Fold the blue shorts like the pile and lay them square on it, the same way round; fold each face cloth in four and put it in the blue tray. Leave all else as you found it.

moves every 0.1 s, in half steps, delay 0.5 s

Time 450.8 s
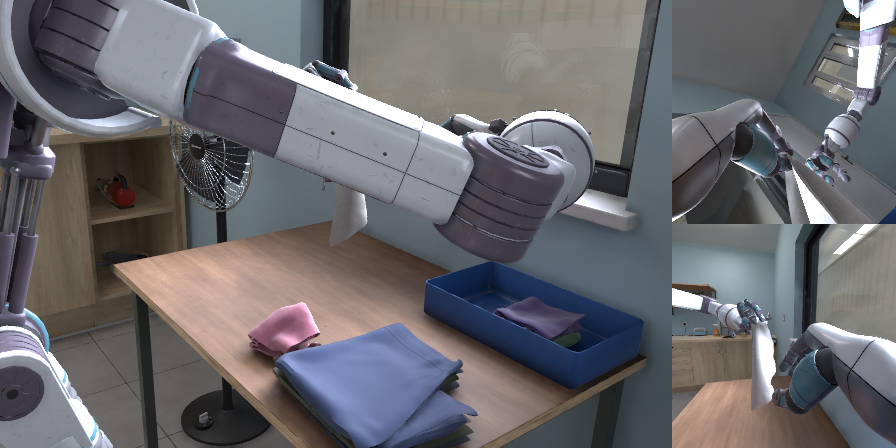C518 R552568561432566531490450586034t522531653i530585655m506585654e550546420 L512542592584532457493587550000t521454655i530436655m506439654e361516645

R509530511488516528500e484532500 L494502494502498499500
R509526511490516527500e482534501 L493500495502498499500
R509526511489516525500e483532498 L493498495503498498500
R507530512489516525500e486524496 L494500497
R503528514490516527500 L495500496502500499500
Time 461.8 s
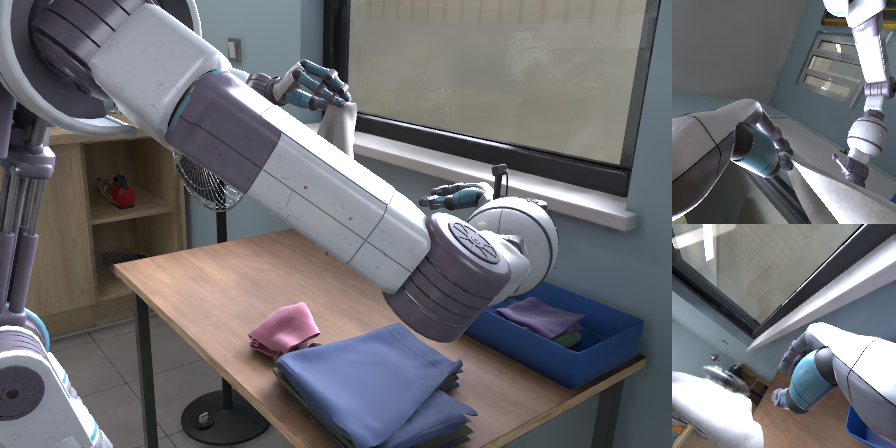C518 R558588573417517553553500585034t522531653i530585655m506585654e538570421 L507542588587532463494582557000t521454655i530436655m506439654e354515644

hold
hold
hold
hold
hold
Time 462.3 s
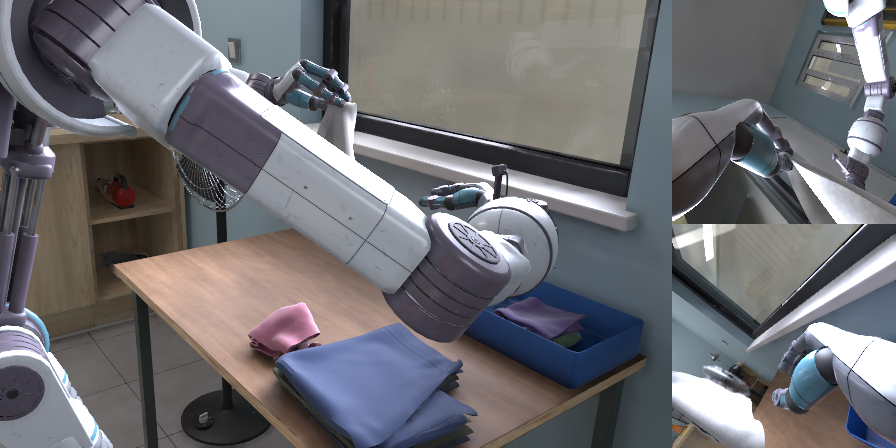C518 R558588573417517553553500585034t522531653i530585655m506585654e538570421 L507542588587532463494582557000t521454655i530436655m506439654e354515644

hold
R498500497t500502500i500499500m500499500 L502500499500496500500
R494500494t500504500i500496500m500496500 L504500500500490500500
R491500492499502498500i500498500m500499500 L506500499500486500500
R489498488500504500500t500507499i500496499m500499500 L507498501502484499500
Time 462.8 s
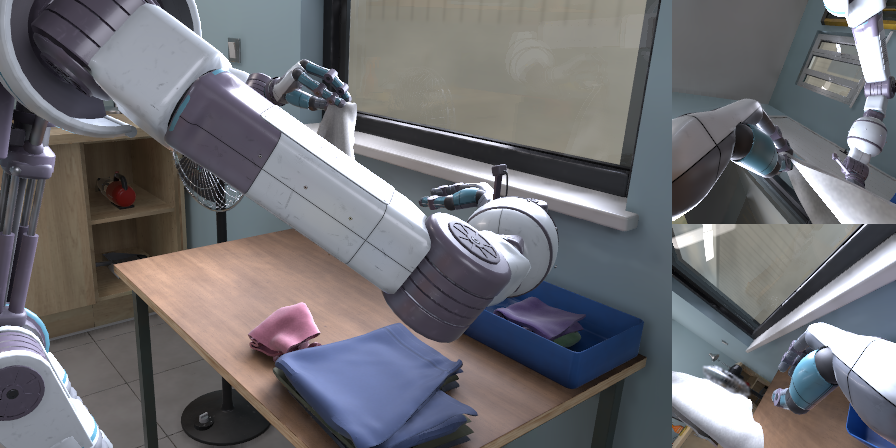C518 R558588573417517553553500585034t522531653i530585655m506585654e538570421 L507542588587532463494582557000t521454655i530436655m506439654e354515644

R488500486500504500500t500501500i500498500m500498500 L509498500502480499500
R485500486500504500500t500502500i500498500m500499500 L511500499500478500500
R483500487500504500500t500498500i500501500 L511500499500476500500
R483500487500504500500i500501500m500499500 L512500500500476500500
R483500487500504500500 L511500499500476500500e494530494
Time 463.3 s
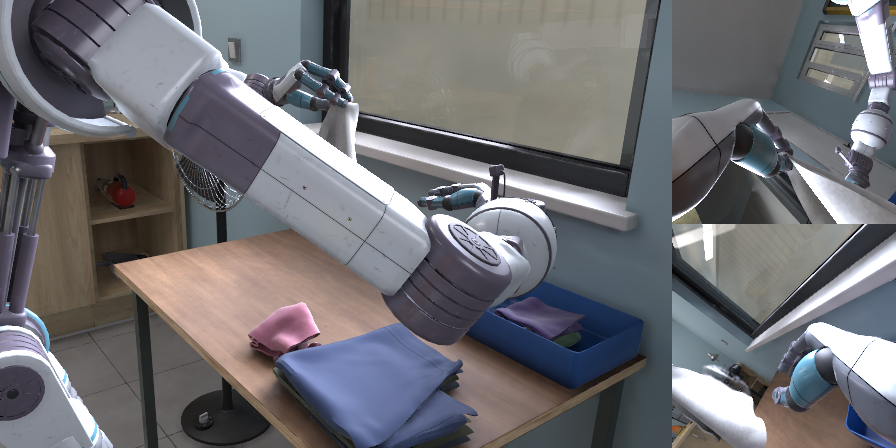C518 R557588572417518553554500584028t522535653i530582655m506583654e538570419 L508542589590532469490582556000t521454655i530436655m506439654e353516644

R482500485500506500500 L511500499499476498500
R480502486 L512500500501476497500
R480500486500504500500i500499500 L511500499502476499500
R480500489500504500500 L512500500500476500500
R475502489501504502500 L512500500500478500500
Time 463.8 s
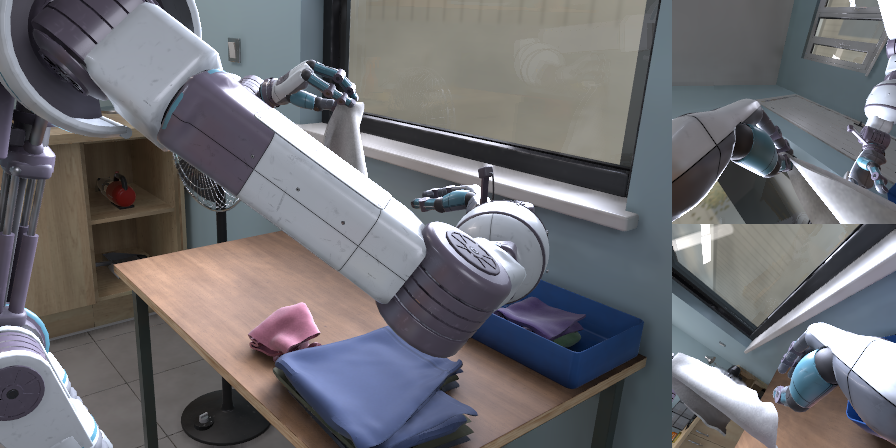C518 R553588568420518557557500582025t522536653i530581654m506581654e536570413 L512542589594533488479582553000t521455655i530436655m506439654e350522642

R469504497501504502500e495498482 L512500500502478499500
R464504505500504500500 L513500499502476499500
R459504512500504500500 L512502500500478500500
R458506515 L512502500500480500500
R458506519500502500500 L510500501500482500500
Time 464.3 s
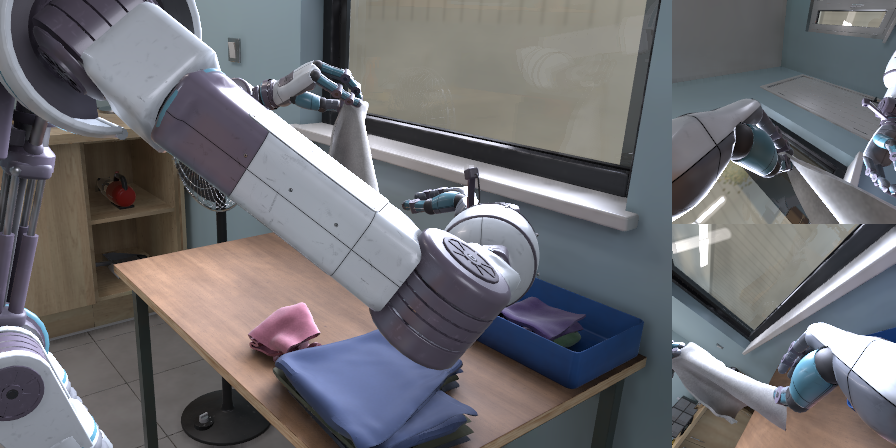C518 R548588565422518560561500579025t522535653i530580654m506581654e534570406 L515542590594532507468582548000t521455655i530436655m506439654e350531641

R461504520500504500500 L509502500500484500500
R464504518 L507500501500486500500
R466504517500502500500 L507500501500488500500
R473502513500502500500 L504500500500490500500
R480502509 L504500500500492500500
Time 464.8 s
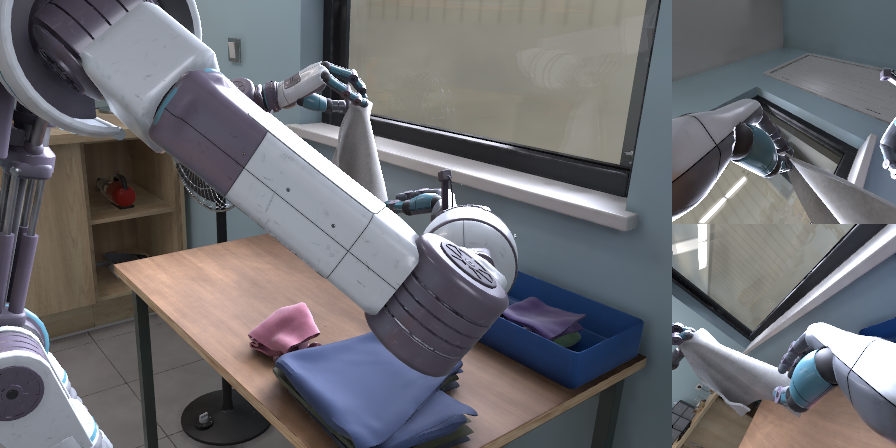C518 R538590567424518563563500577025t522535653i530580654m506581654e533571403 L518542591591532525460582541000t521455655i530437655m506439654e356532642

R490502506
hold
hold
hold
hold
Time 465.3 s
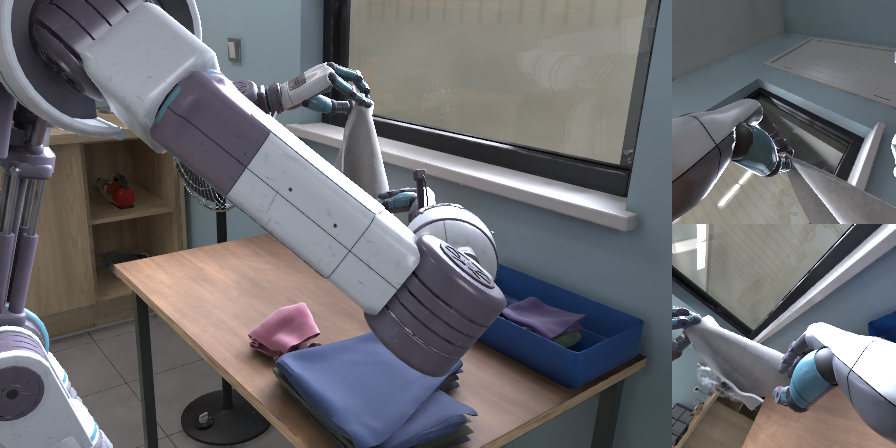C518 R529590571425517564565500576025t522535653i530580654m506581654e533572405 L519542591588532534456582536000t521455655i530437655m506439654e361534642

hold
hold
hold
hold
hold
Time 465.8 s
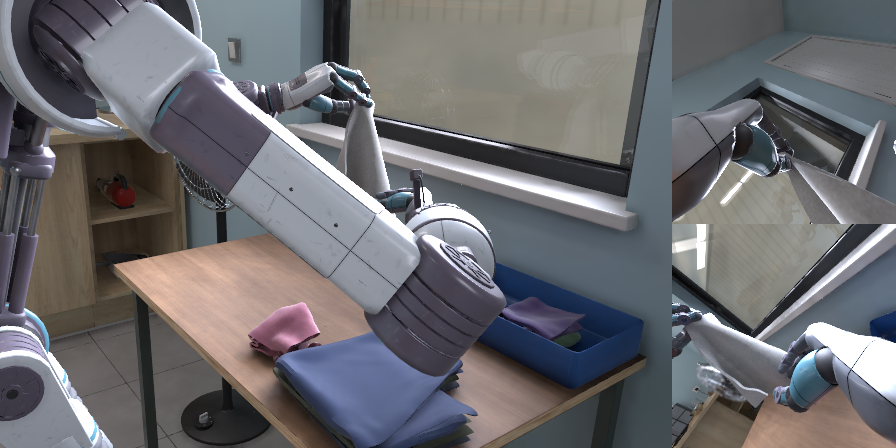C518 R528591572426518564565500576025t522535653i530580654m506581654e533572405 L520542591588532535456582536000t521455655i530437655m506439654e362534642

hold
hold
hold
hold
hold
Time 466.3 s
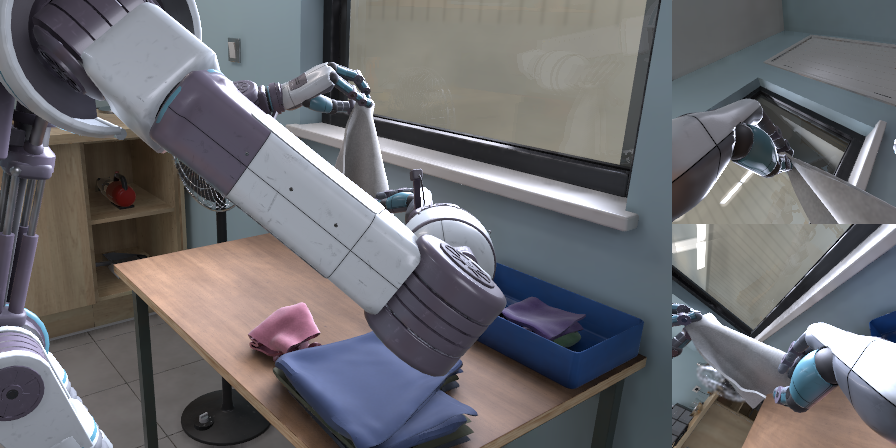C518 R528591572426518564565500576025t522535653i530580654m506581654e533572405 L520542591588532535456582536000t521455655i530437655m506439654e362534642

hold
hold
hold
hold
hold
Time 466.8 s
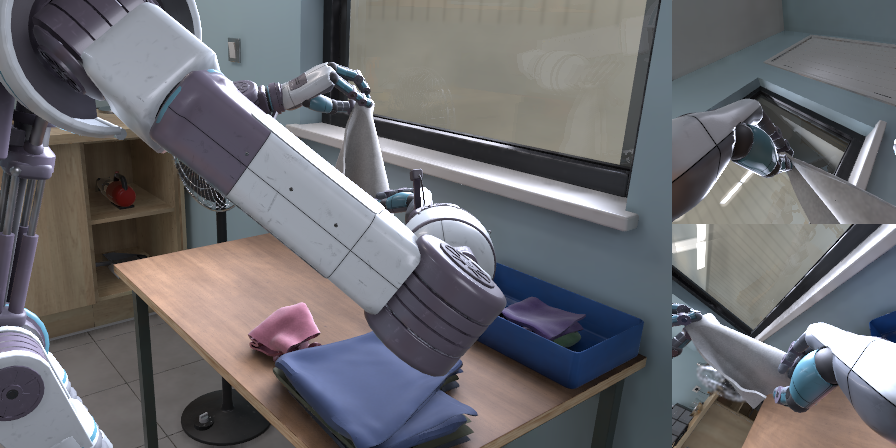C518 R528591572426518564565500576025t522535653i530580654m506581654e533572405 L520542591588532535456582536000t521455655i530437655m506439654e362534642

hold
hold
hold
hold
hold
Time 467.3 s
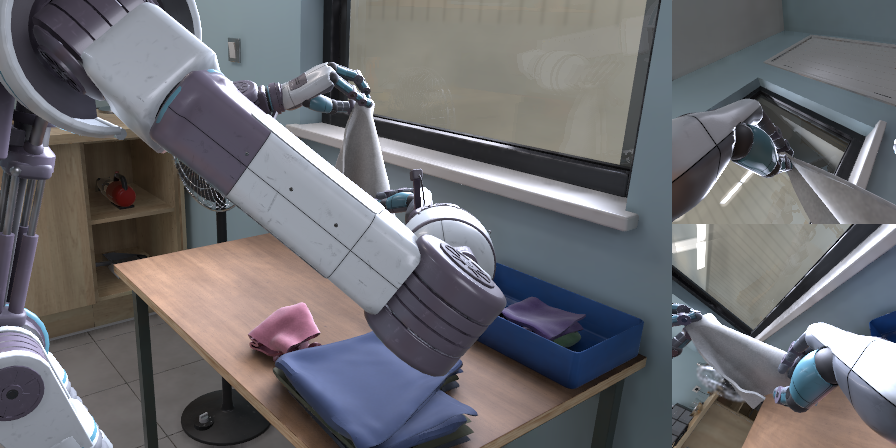C518 R528591572426518564565500576025t522535653i530580654m506581654e533572405 L520542591588532535456582536000t521455655i530437655m506439654e362534642

hold
hold
hold
hold
hold
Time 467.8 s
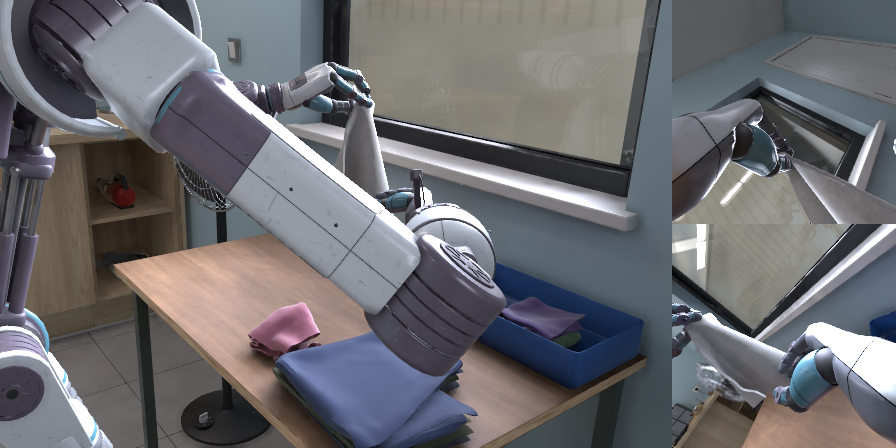C518 R528591572426518564565500576025t522535653i530580654m506581654e533572405 L520542591588532535456582536000t521455655i530437655m506439654e362534642

hold
hold
R496498500501498502500
R490496503504496507500
R486496508506494510500
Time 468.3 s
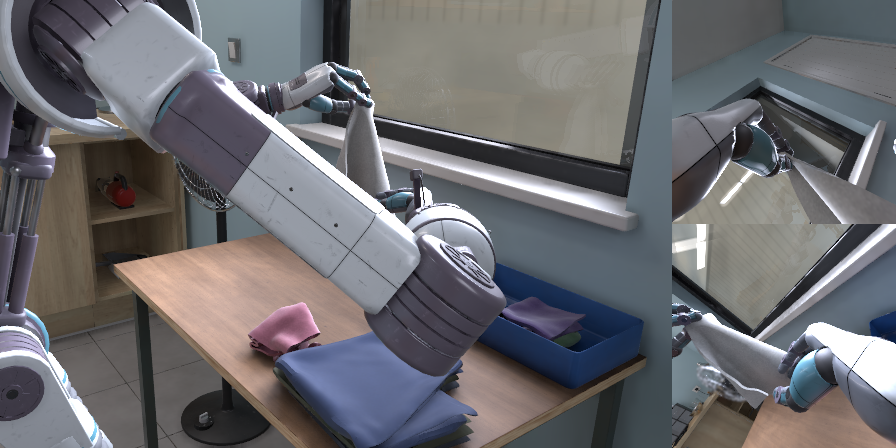C518 R528591572426518564565500576025t522535653i530580654m506581654e533572405 L520542591588532535456582536000t521455655i530437655m506439654e362534642

R480496509509492511500
R478492510510490513500
R473496513512490516500
R471496514512490516500e459558530
R468498513512488516500
R468498516511490515500
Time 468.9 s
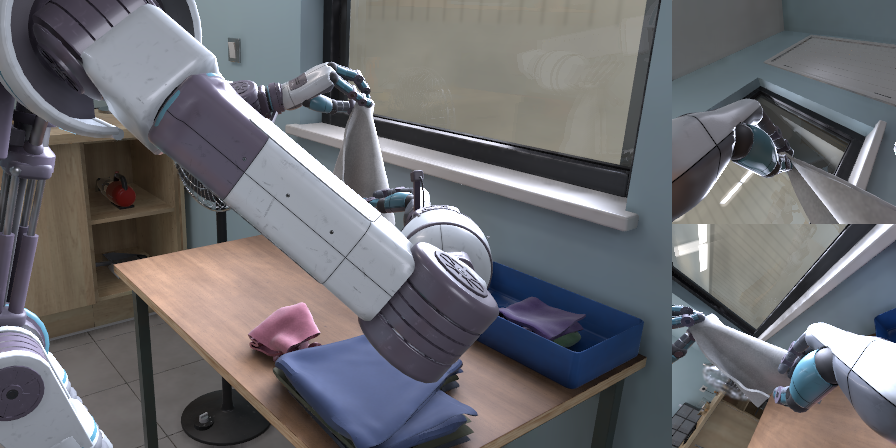C518 R526590573423513563563501577025t522535653i530580654m506581654e531575406 L520542591588532535456582536000t521455655i530437655m506439654e362534642

R466502517511490515500e462546531
R467502514509492511500e457548529
R468502513506494510500e463538523
R475500512505496509500
R482500508504496507500
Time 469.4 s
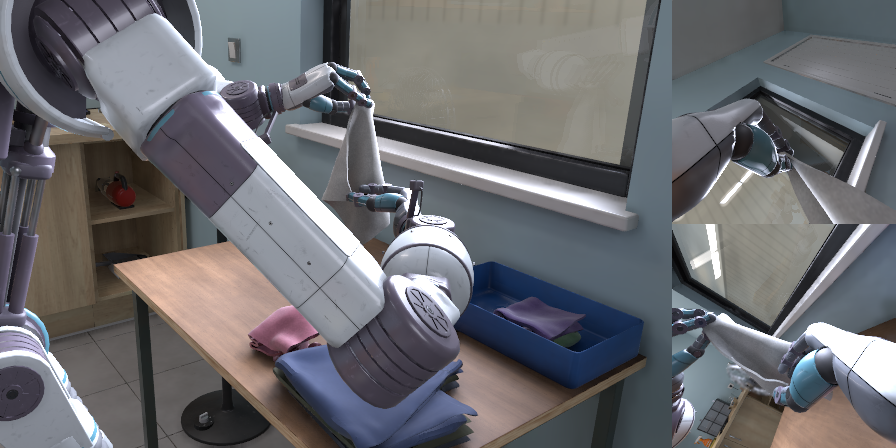C518 R519588575417497555555501583025t522535653i530580654m506581654e522588413 L520542591588532535456582536000t521455655i530437655m506439654e362534642

L500502500
hold
R500500500
hold
hold
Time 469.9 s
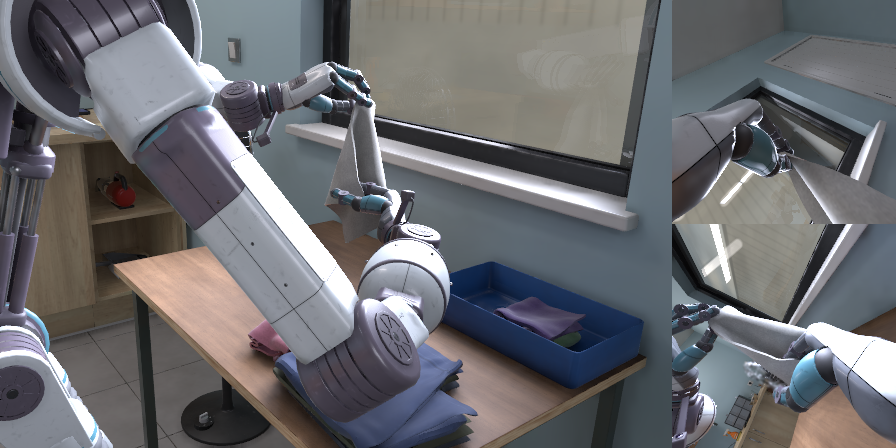C518 R511587579414484549550500587025t522535653i530580654m506581654e513598420 L520542591588532535456582536000t521455655i530437655m506439654e362534642

hold
hold
hold
hold
hold
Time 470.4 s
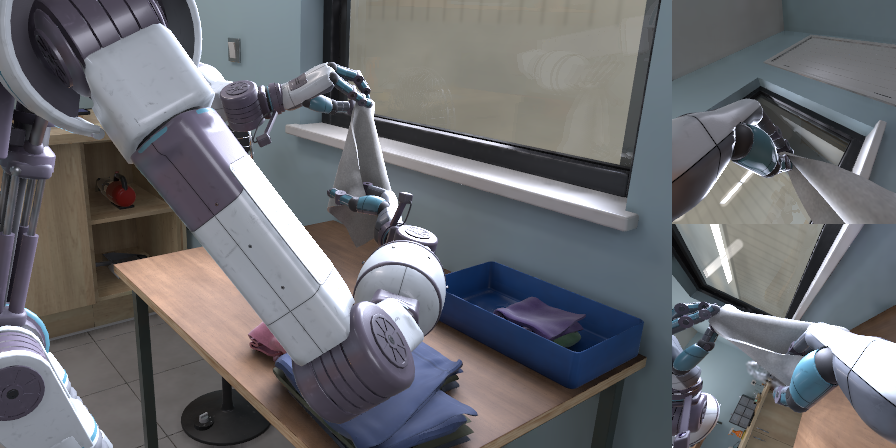C518 R510587579414483548549500587025t522535653i530580654m506581654e513599421 L520542591588532535456582536000t521455655i530437655m506439654e362534642

hold
hold
hold
hold
hold
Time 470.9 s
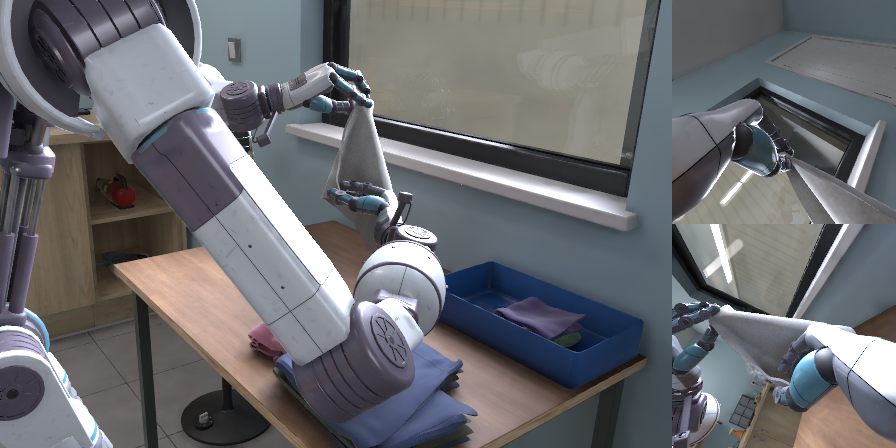C518 R510587579414483548549500587025t522535653i530580654m506581654e513599421 L520542591588532535456582536000t521455655i530437655m506439654e362534642

hold
hold
hold
hold
hold
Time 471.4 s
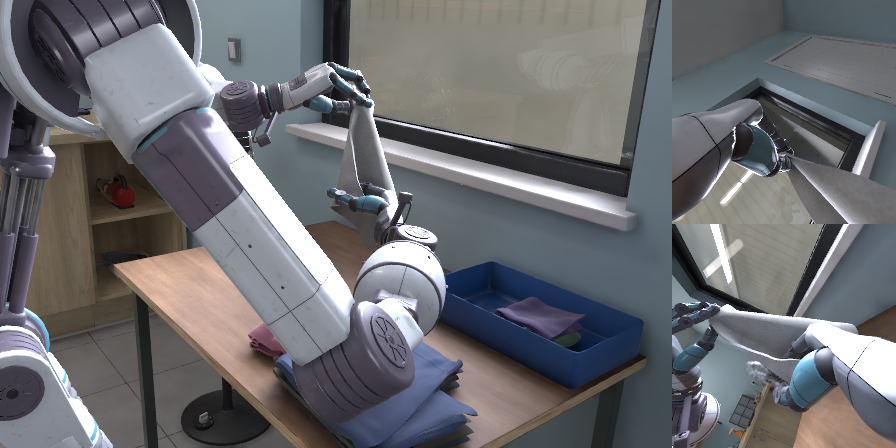C518 R510587579414483548549500587025t522535653i530580654m506581654e513599420 L520542591588532535456582536000t521455655i530437655m506439654e362534642

hold
hold
hold
hold
hold
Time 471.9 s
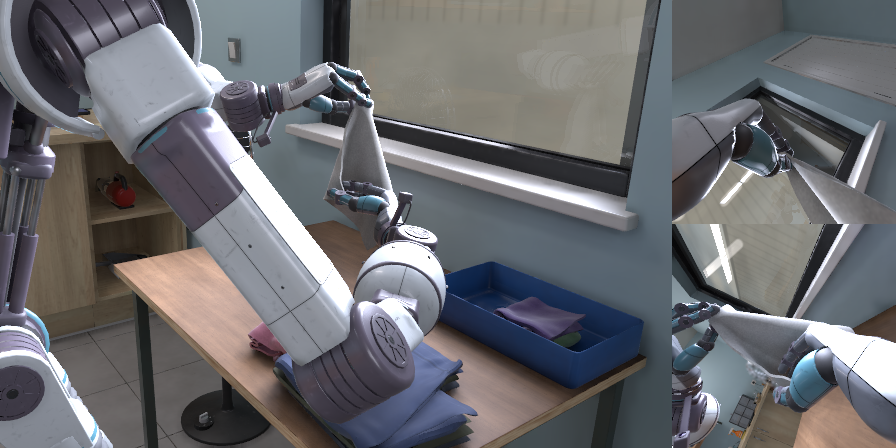C518 R510587579414483548549500587025t522535653i530580654m506581654e513599420 L520542591588532535456582536000t521455655i530437655m506439654e362534642

hold
hold
hold
hold
hold
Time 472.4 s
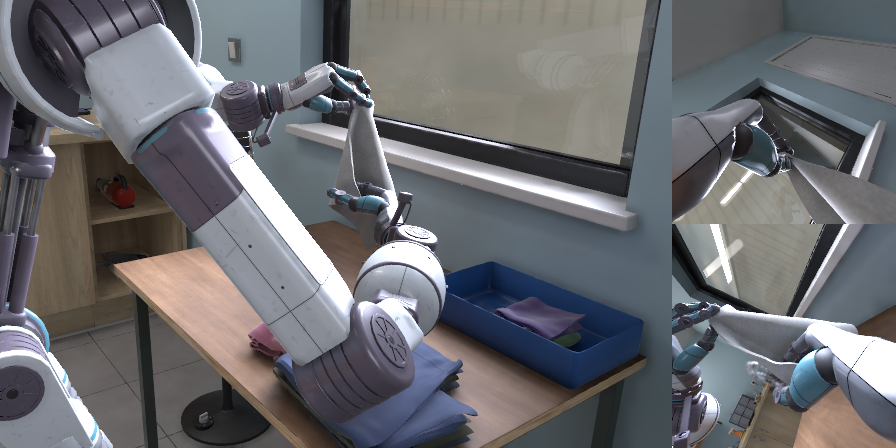C518 R510587579414483548549500587025t522535653i530580654m506581654e513599420 L520542591588532535456582536000t521455655i530437655m506439654e362534642

hold
hold
hold
hold
hold
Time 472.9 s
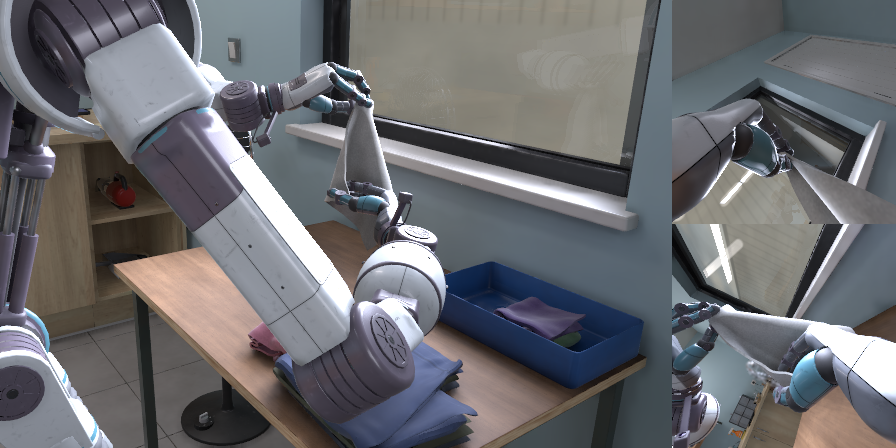C518 R510587579414483548549500587025t522535653i530580654m506581654e513599420 L520542591588532535456582536000t521455655i530437655m506439654e362534642

hold
hold
hold
hold
hold
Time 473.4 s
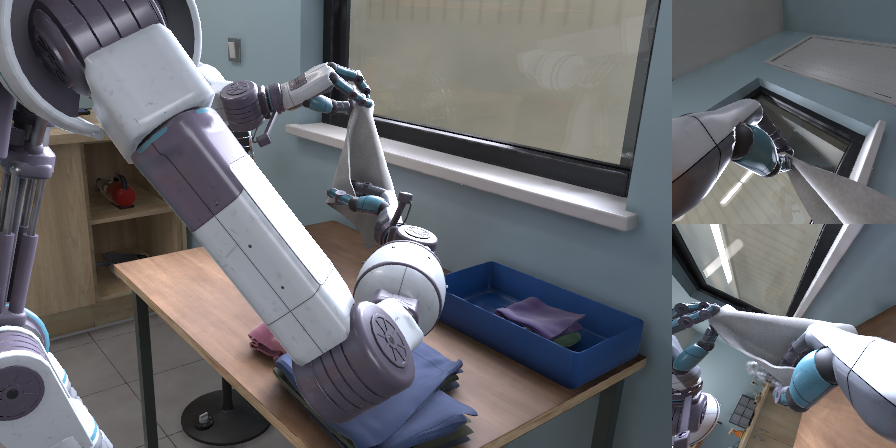C518 R510587579414483548549500587025t522535653i530580654m506581654e513599420 L520542591588532535456582536000t521455655i530437655m506439654e362534642

hold
hold
hold
hold
hold
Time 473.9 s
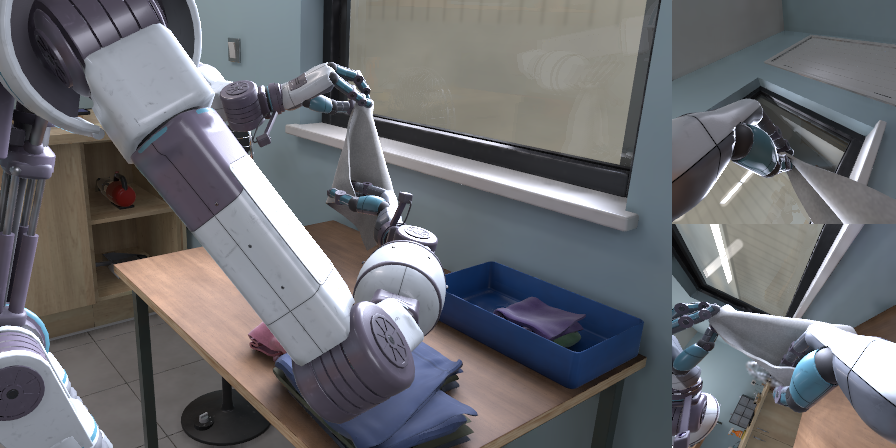C518 R510587579414483548549500587025t522535653i530580654m506581654e513599420 L520542591588532535456582536000t521455655i530437655m506439654e362534642

hold
hold
hold
hold
hold
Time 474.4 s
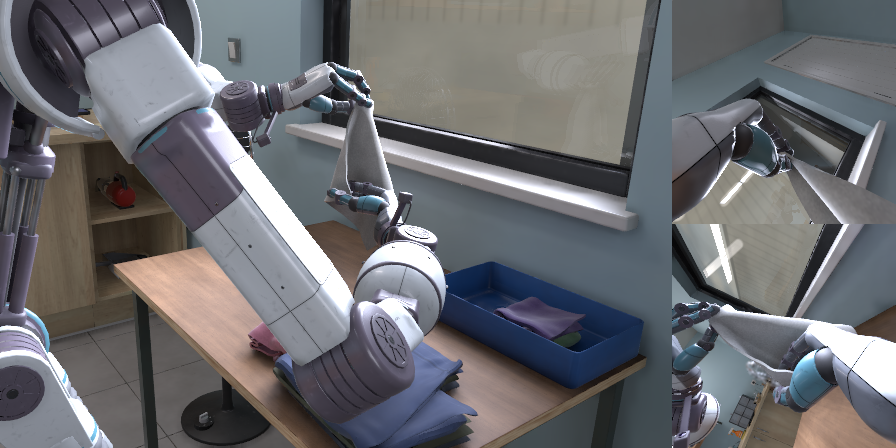C518 R510587579414483548549500587025t522535653i530580654m506581654e513599420 L520542591588532535456582536000t521455655i530437655m506439654e362534642

hold
hold
hold
hold
hold
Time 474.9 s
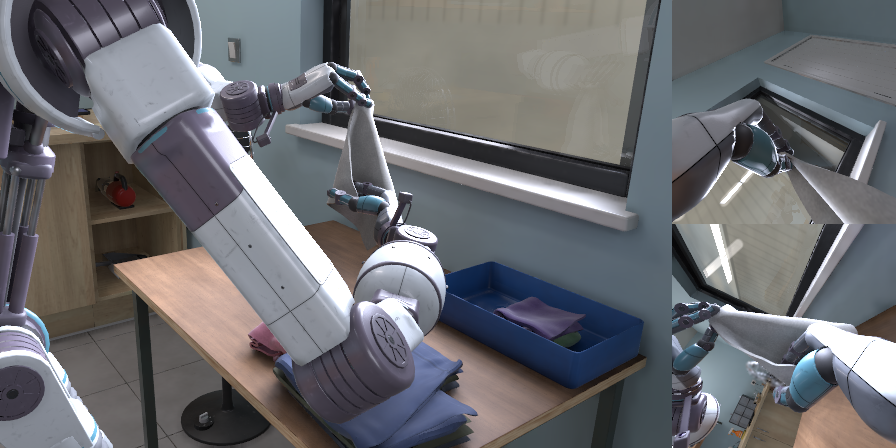C518 R510587579414483548549500587025t522535653i530580654m506581654e513599420 L520542591588532535456582536000t521455655i530437655m506439654e362534642

hold
hold
hold
hold
hold
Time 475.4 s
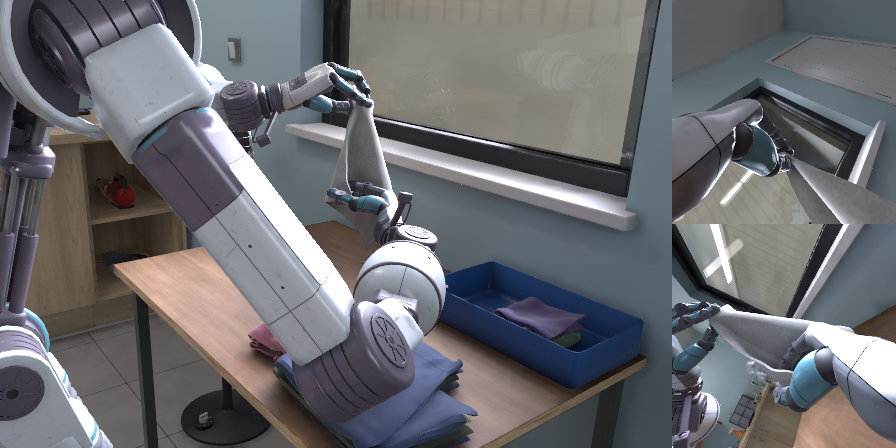C518 R510587579414483548549500587025t522535653i530580654m506581654e513599420 L520542591588532535456582536000t521455655i530437655m506439654e362534642

hold
hold
hold
hold
hold
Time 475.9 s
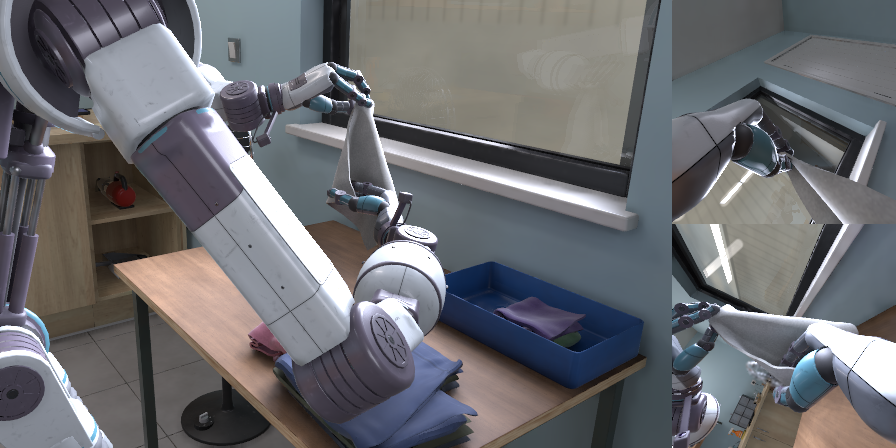C518 R510587579414483548549500587025t522535653i530580654m506581654e513599420 L520542591588532535456582536000t521455655i530437655m506439654e362534642

hold
hold
hold
hold
hold
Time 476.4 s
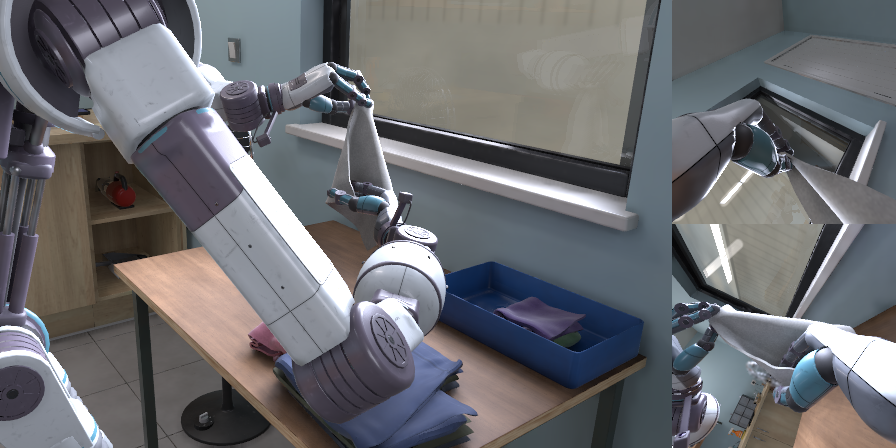C518 R510587579414483548549500587025t522535653i530580654m506581654e513599420 L520542591588532535456582536000t521455655i530437655m506439654e362534642

hold
hold
hold
hold
hold
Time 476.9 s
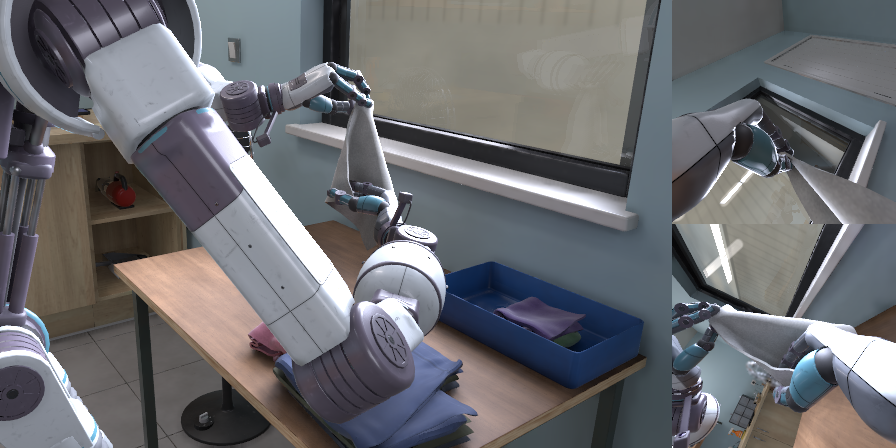C518 R510587579414483548549500587025t522535653i530580654m506581654e513599420 L520542591588532535456582536000t521455655i530437655m506439654e362534642

hold
hold
hold
hold
hold
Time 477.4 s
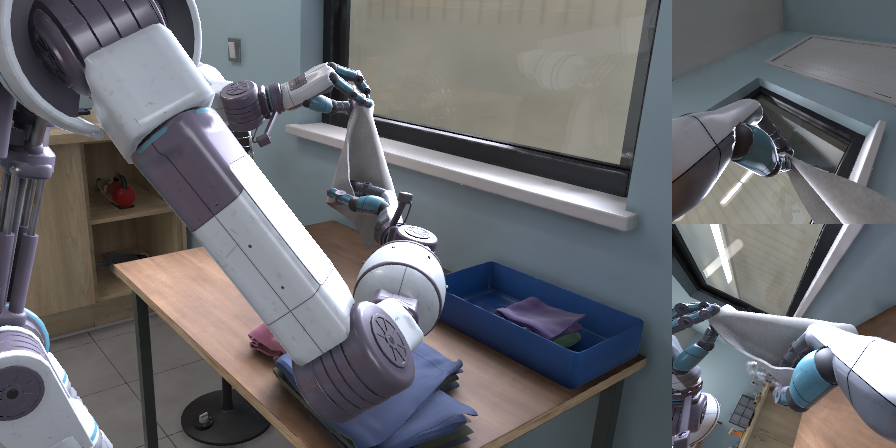C518 R510587579414483548549500587025t522535653i530580654m506581654e513599420 L520542591588532535456582536000t521455655i530437655m506439654e362534642

hold
hold
hold
hold
hold
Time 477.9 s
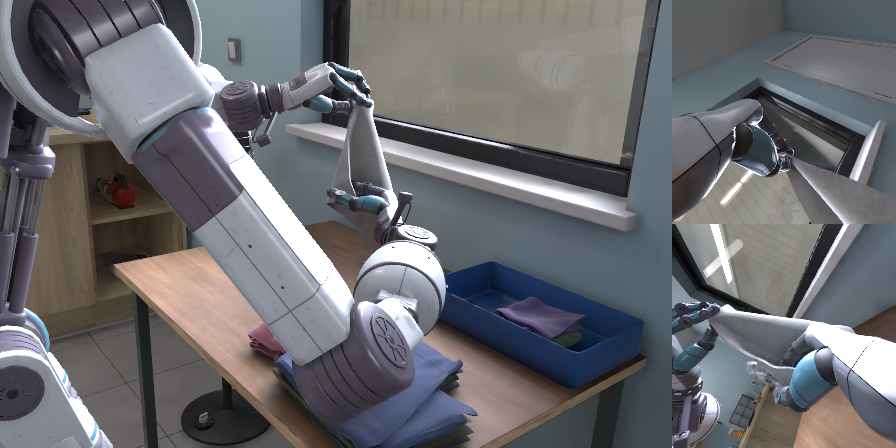C518 R510587579414483548549500587025t522535653i530580654m506581654e513599420 L520542591588532535456582536000t521455655i530437655m506439654e362534642

hold
hold
hold
hold
Rt500502500i500498500m500497500
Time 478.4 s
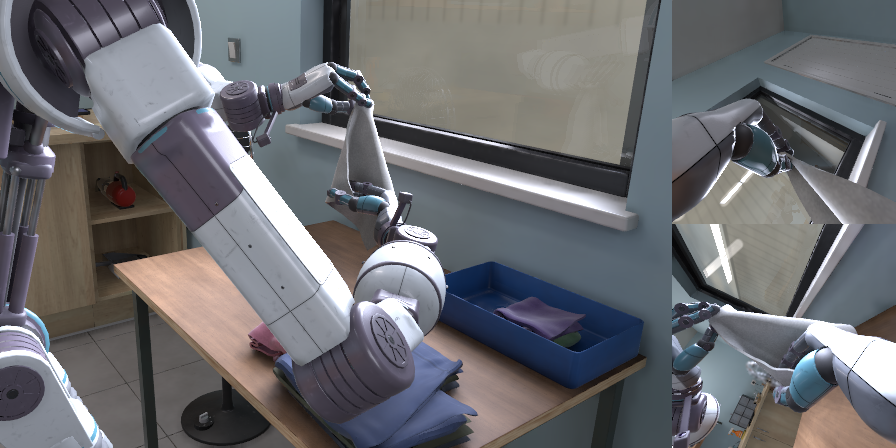C518 R510587579414483548549500587025t522535653i530580654m506581654e513599420 L520542591588532535456582536000t521455655i530437655m506439654e362534642

Rt500504500i500496500m500496500
Ri500496500m500495500
Rt500503500i500496500m500495500
Rt500503500i500496500m500495500
Rt500503500i500495500m500495500
Rt499503500i500495500m500495500
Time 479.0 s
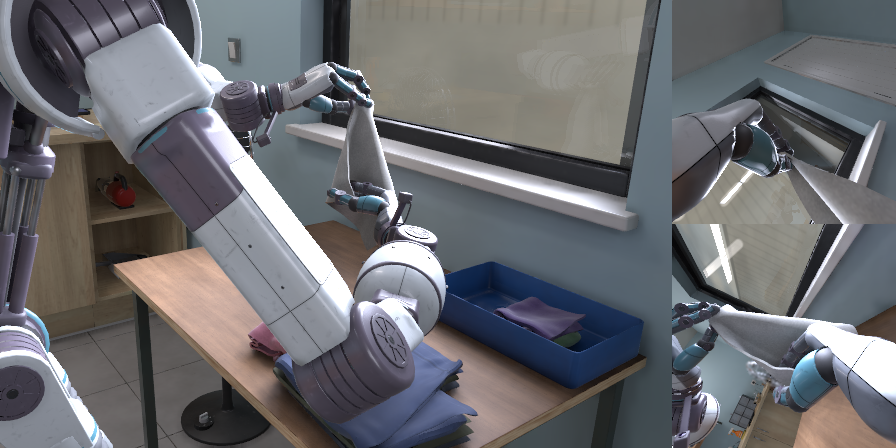C518 R510587579414483548549500587024t522536653i530580654m506580654e513599420 L520542591588532535456582536000t521455655i530437655m506439654e362534642

Rt499503500i500495500m500495500
Rt500504500i500495500m500495500
Rt500504500i500495500m500495500
Rt500504500i500495500m500495500
Rt500504500i500494499m500495500
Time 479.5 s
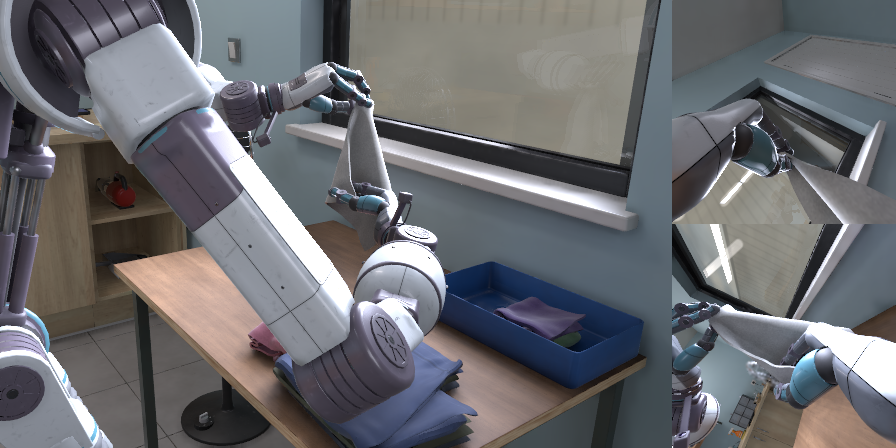C518 R510587579414483548549500587011t522541653i529573655m506572654e513599420 L520542591588532535456582536000t521455655i530437655m506439654e362534642

Rt500506500i500494499
Rt500504499i500496499m500499499
Rt501510497i500493497m500496498
Rt501515495i500489496m500494497
Rt502518495m500494498
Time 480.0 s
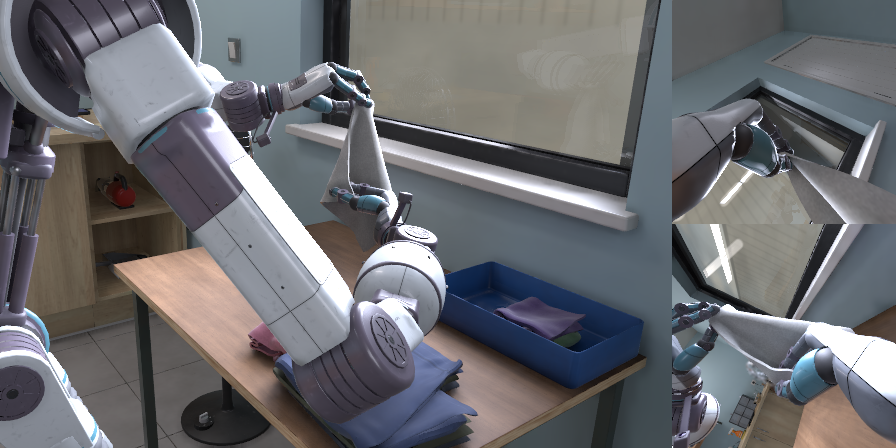C518 R510587579414483548549500587000t521545653i530566655m506564655e513599420 L520542591588532535456582536000t521455655i530437655m506439654e362534642

Ri499491497
hold
hold
Ri499490496
hold
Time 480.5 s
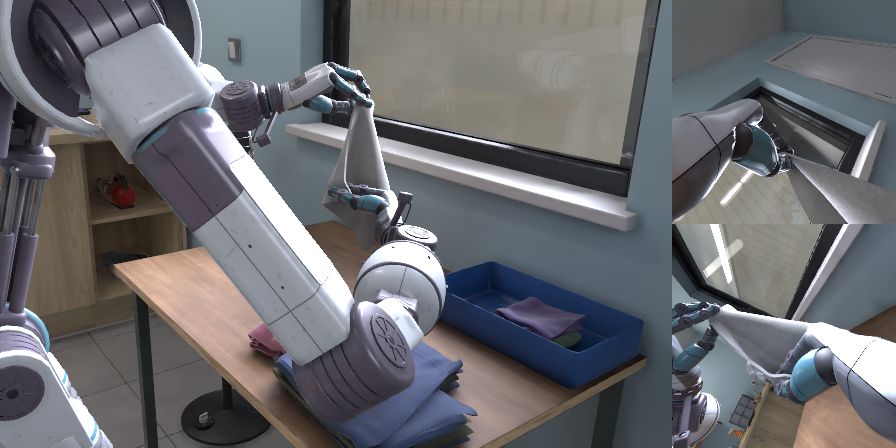C518 R510587579414483548549500587000t521543654i530562655m506561654e513599420 L520542591588532535456582536000t521455655i530437655m506439654e362534642

hold
hold
hold
hold
hold
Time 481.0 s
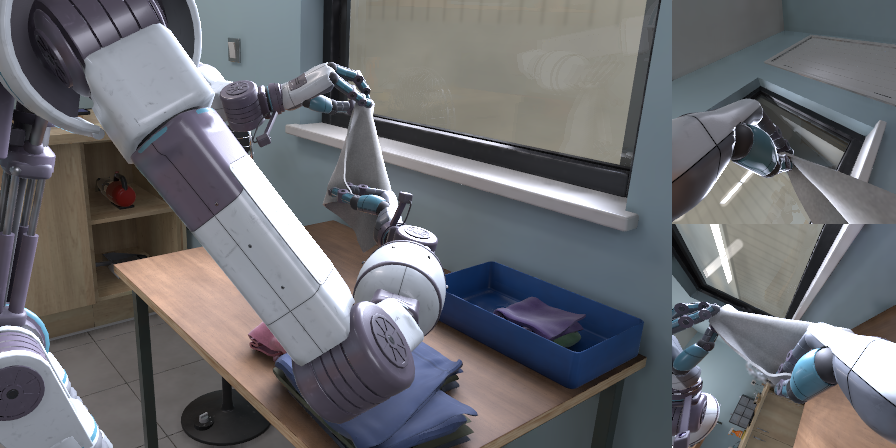C518 R510587579414483548549500587000t521544654i530563655m505560655e513599420 L520542591588532535456582536000t521455655i530437655m506439654e362534642

hold
hold
hold
hold
hold
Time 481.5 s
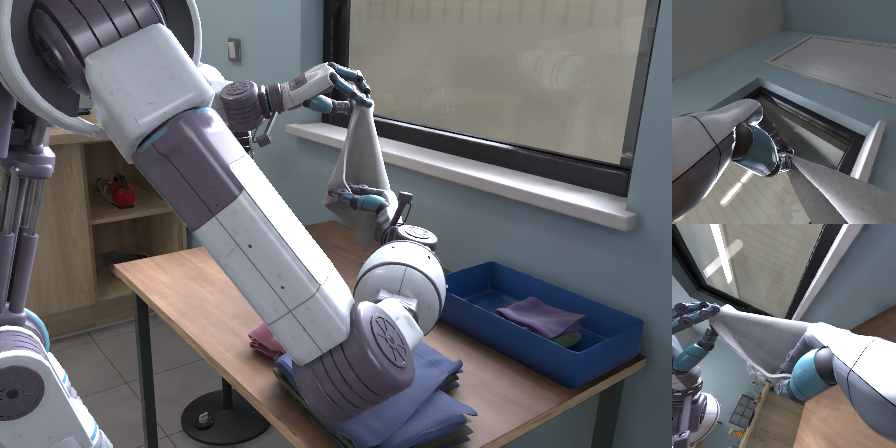C518 R510587579414483548549500587000t521544655i530562655m505560655e513599420 L520542591588532535456582536000t521455655i530437655m506439654e362534642

hold
hold
hold
hold
hold
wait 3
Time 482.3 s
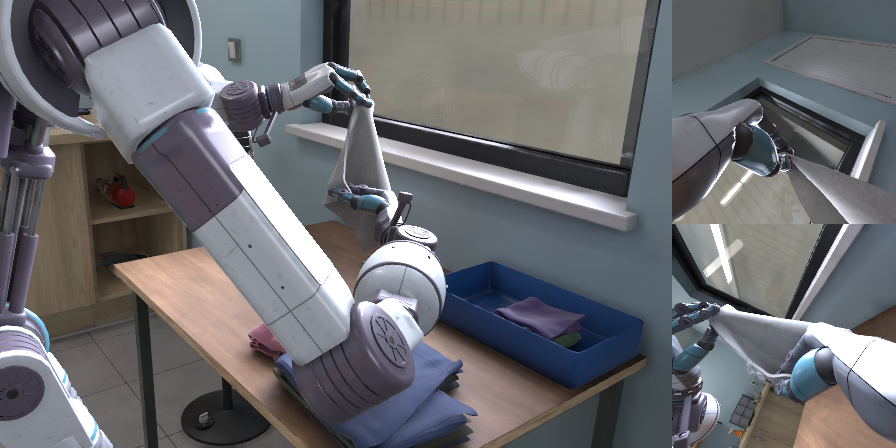C518 R510587579414483548549500587000t521544655i530562655m505560655e513599421 L520542591588532535456582536000t521455655i530437655m506439654e362534642

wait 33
Re481516506
Re461532513
Re452538516
Re451538519
Re448538522
Re447538523
Re444536527
Re443534533
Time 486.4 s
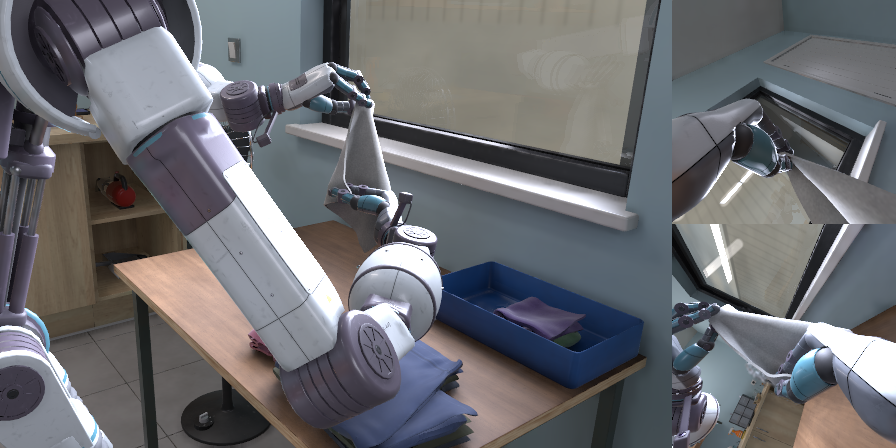C518 R510588579414483548549500587000t521544655i530562655m505560655e509602422 L520542591588532535456582536000t521455655i530437655m506439654e362534642

R498500501498502497500e459522521 L498500504500498500500
R499500498496504493500 L493504508499496503500
R500498496494506490500 L491506512499496503500
R501500493493506488500 L492506514497494502500
R502498495492508486500 L491508517497494502500
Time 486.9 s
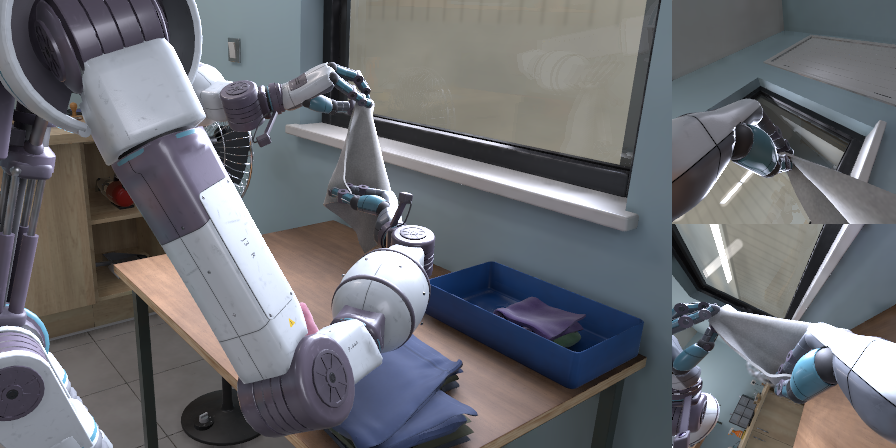C518 R510588579414483548549501587000t521544655i530562655m505560655e495611427 L520542591588532535456582536000t521455655i530437655m506439654e362534642

R500498496492508486500 L488508519497492502500
R500496496491508484500 L487510521496492505500
R500498496488510484500 L487510521496492505500
R499494494488510484500 L485510522496492505500
R499496494490510483500 L484514521496490505500
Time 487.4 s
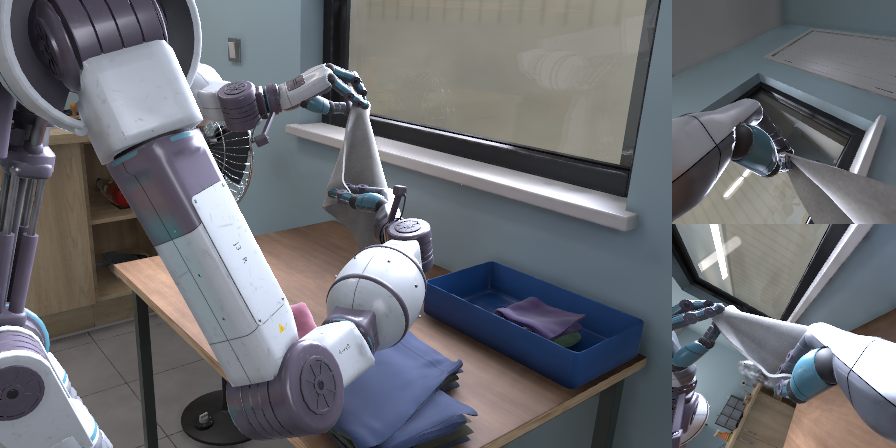C518 R510588578415492553553501585000t521544655i530562655m505560655e492613427 L518543594586534538453582533000t521455655i530437655m506439654e360533642

R500496496489512481500 L483514523495490503500
R500496496486512480500 L484514525495490503500
R498494497486512480500 L483514526496490505500
R498492497486512480500 L483516523496490505500
R496494498485512478500 L482520522494490506500
